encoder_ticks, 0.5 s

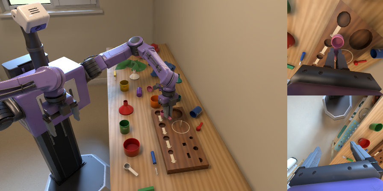R joints 150 39 69 116 103 109 -147, 343 -104 273, 0 0 -100, 0 100 0, 94. L joints 132 64 46 99 -46 -90 34, 521 352 97, 10 -8 -99, 34 94 -4, 12. Torso joints 691. Base. Camera 930 -349 844, -50 61 -61, 78 63 0
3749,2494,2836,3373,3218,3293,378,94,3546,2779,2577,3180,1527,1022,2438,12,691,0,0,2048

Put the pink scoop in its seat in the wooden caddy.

3748,2495,2836,3374,3218,3290,381,94,3454,2702,2636,3172,1500,1083,2226,0,692,0,0,2048
